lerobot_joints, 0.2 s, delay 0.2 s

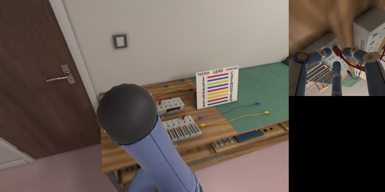R joints -59 22 -32 136 -53 31 130, 419 35 867, 35 -48 -81, 48 -64 59, 27, tips 0 -21 146, 19 11 147, -19 10 146. Torso joints 480. Base. Head -15 44. Camera 19 130 1509, 70 -19 -69, -26 -97 0
{"j1.pos": -58.9, "j2.pos": 21.7, "j3.pos": -32.1, "j4.pos": 136.5, "j5.pos": -53.5, "j6.pos": 31.4, "j7.pos": 130.3, "grip.pos": 19, "thumb_x.pos": 0.0, "thumb_y.pos": -20.8, "thumb_z.pos": 146.2, "index_x.pos": 18.8, "index_y.pos": 10.8, "index_z.pos": 146.7, "middle_x.pos": -18.6, "middle_y.pos": 10.4, "middle_z.pos": 146.5, "t1.pos": 480.2, "forward.pos": 0.0, "left.pos": 0.0, "turn_left.pos": 0.0, "pan.pos": -15.1, "tilt.pos": 43.9}

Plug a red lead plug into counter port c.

{"j1.pos": -60.3, "j2.pos": 13.7, "j3.pos": -29.9, "j4.pos": 135.0, "j5.pos": -49.0, "j6.pos": 41.0, "j7.pos": 122.9, "grip.pos": 18, "thumb_x.pos": 0.0, "thumb_y.pos": -20.4, "thumb_z.pos": 146.1, "index_x.pos": 17.9, "index_y.pos": 10.4, "index_z.pos": 147.0, "middle_x.pos": -18.6, "middle_y.pos": 10.4, "middle_z.pos": 146.9, "t1.pos": 480.3, "forward.pos": 0.2, "left.pos": 0.0, "turn_left.pos": 0.0, "pan.pos": -15.1, "tilt.pos": 43.9}
